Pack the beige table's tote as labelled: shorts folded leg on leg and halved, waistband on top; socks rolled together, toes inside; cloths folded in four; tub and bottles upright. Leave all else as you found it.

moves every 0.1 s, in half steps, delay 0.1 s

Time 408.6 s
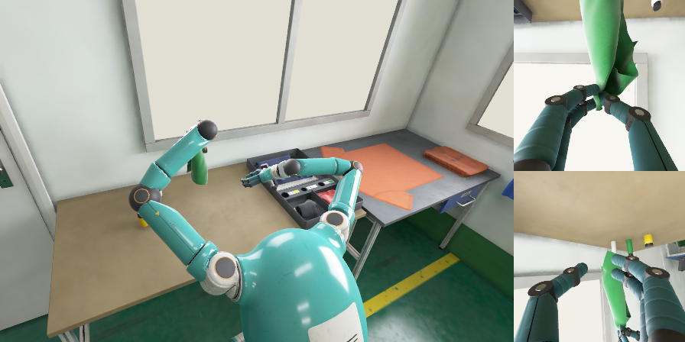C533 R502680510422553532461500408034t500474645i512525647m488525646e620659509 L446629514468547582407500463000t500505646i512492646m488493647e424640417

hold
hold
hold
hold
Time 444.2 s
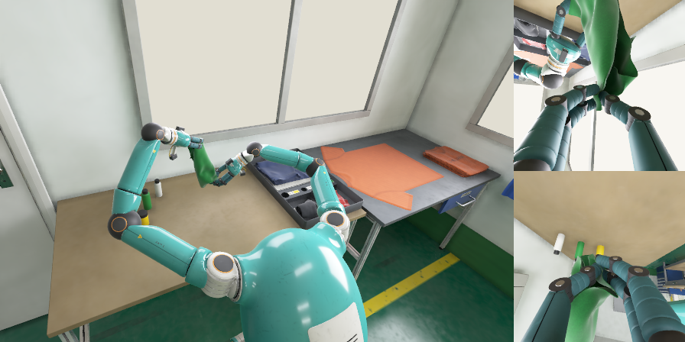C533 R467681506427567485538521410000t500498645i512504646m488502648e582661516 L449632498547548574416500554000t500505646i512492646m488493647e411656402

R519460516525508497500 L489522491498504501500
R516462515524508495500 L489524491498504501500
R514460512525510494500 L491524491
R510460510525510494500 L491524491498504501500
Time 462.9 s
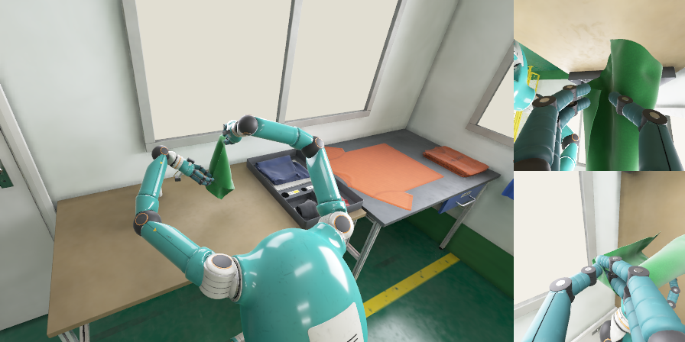C533 R476633521460557572528582451000t500499644i512503646m488503648e566627497 L461679505580558519477500597026t500522646i512479646m488479647e418677426

L518500497
L517500493
L517498490
L515498487
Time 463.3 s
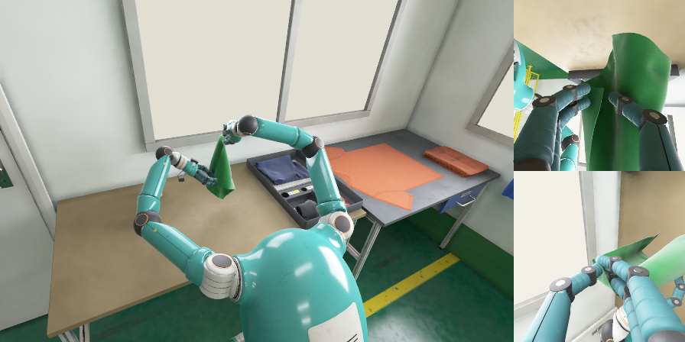C533 R476633521460557572528582451000t500499644i512503646m488503648e566627497 L465679504580557519477500597026t500522646i512479646m488479647e417677425

L512500486
L507500490
L505500494
hold
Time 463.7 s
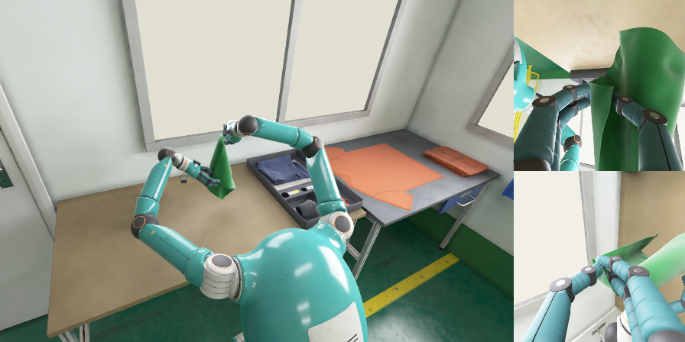C533 R476633521460557572528582451000t500499644i512503646m488503648e566627497 L467679502580557519477500597026t500522646i512479646m488479647e416678423

hold
hold
hold
hold
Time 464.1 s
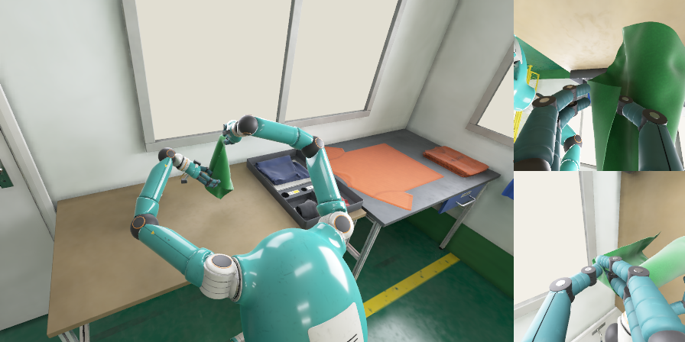C533 R476633521460557572528582451000t500499644i512503646m488503648e566627497 L467679502580557519477500597026t500522646i512479646m488479647e416678423

hold
hold
hold
hold
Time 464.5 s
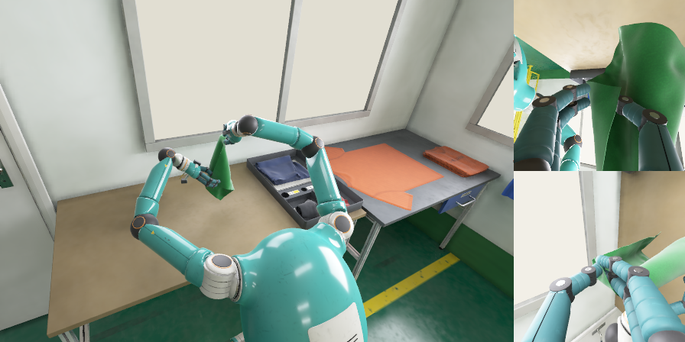C533 R476633521460557572528582451000t500499644i512503646m488503648e566627497 L467679502580557519477500597026t500522646i512479646m488479647e416678423

hold
hold
hold
hold
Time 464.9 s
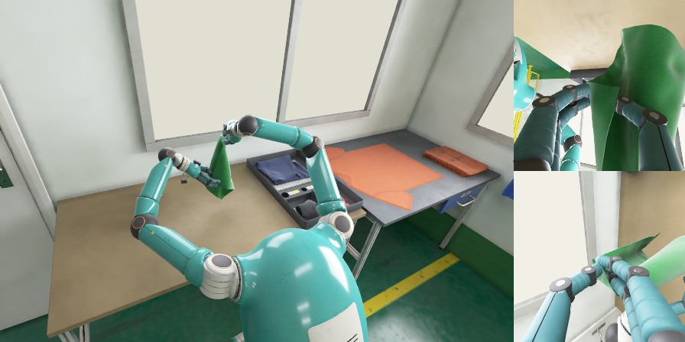C533 R476633521460557572528582451000t500499644i512503646m488503648e566627497 L467679502580557519477500597026t500522646i512479646m488479647e416678423

hold
hold
hold
hold
hold
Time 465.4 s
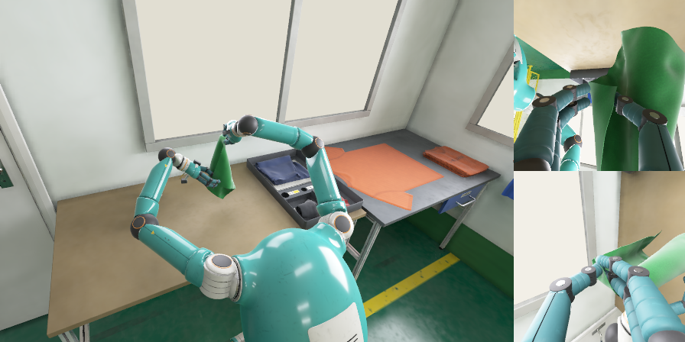C533 R476633521460557572528582451000t500499644i512503646m488503648e566627497 L467679502580557519477500597026t500522646i512479646m488479647e416678423

hold
hold
hold
hold
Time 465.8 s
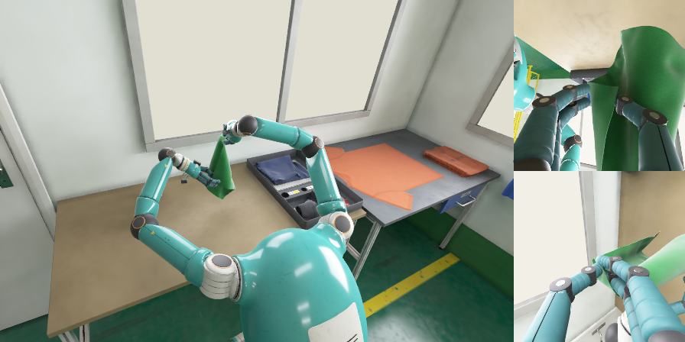C533 R476633521460557572528582451000t500499644i512503646m488503648e566627497 L467679502580557519477500597026t500522646i512479646m488479647e416678423

hold
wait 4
L498500501t500497500i500502500m500503500
L496500505t500495499m500504499
L496500505t500496500i500503500m500504500
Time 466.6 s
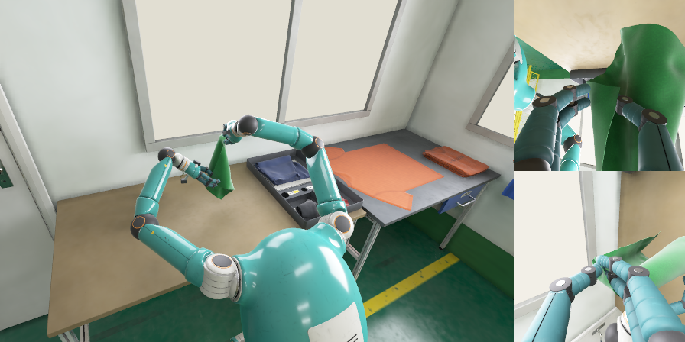C533 R476633521460557572528582451000t500499644i512503646m488503648e566627497 L467679502580557519477500597021t500519645i512481646m488482646e416678423

L496500505t500496499m500503499
L496500505t500489496i500508497m500508497
L498500507t500495500i500504500m500505500
L498500507i500504501m500503501
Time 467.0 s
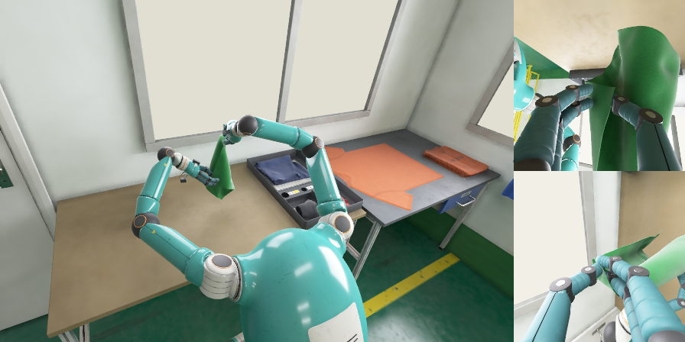C533 R476633521460557572528582451000t500499644i512503646m488503648e566627497 L466679504580557519477500597008t500512644i512486645m488487645e417678424

L496500505t500500502m500501502
L496500505t500497501i500503501m500504501
L496500505t500496500i500505500m500505500
Lt500495500i500506500m500506500
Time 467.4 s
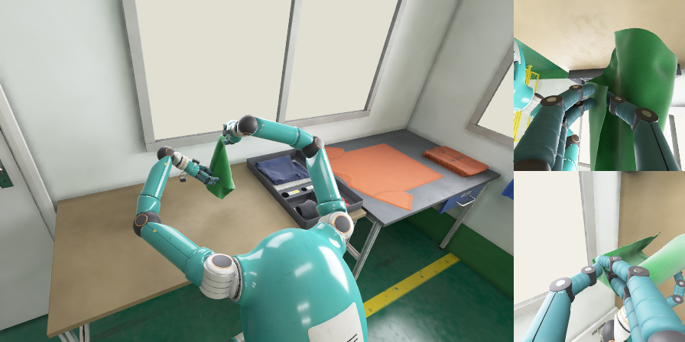C533 R476633521460557572528582451000t500499644i512503646m488503648e566627497 L465679505580557519477500597004t500510645i512488647m488490647e418677425

L500500500498500501500t500495500i500506500m500506500
L500500500t500496500i500506500m500506500
Lt500495500i500506500m500506500
Lt500495500i500506499m500506499
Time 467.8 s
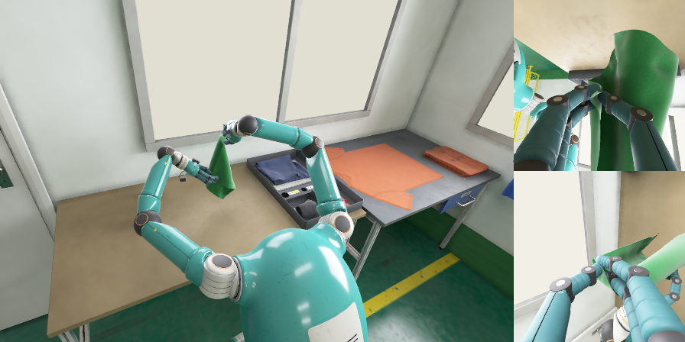C533 R476633521460557572528582451000t500499644i512503646m488503648e566627497 L465679505579558519477500597000t500507646i512494647m488494648e418677426

Lt500495498i500505498m500505498
Lt500485492i500513494m500514493
Lt500477486i500519490m500521489
Lt500474484i500521489m500523488
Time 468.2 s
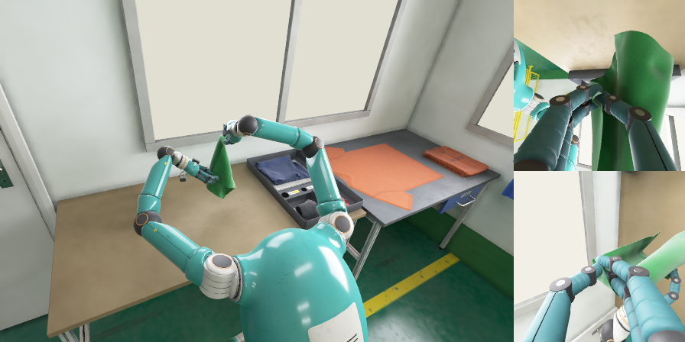C533 R476633521460557572528582451000t500499644i512503646m488503648e566627497 L465679505579558519477500597000t500505646i512497647m488496647e418677426

hold
hold
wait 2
R504502499 L496496495502498503500
R512506499499500498500 L493492490506494508500
